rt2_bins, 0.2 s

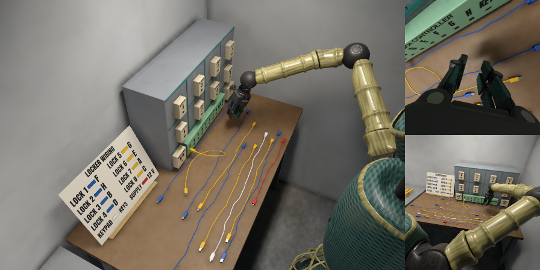R 813 -394 125, 24 11 -97, -59 -77 -23, 32. Base. Camera 295 818 1265, 36 -61 -71, -86 -51 0

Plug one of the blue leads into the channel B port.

0 127 109 127 118 135 103 182 128 128 128
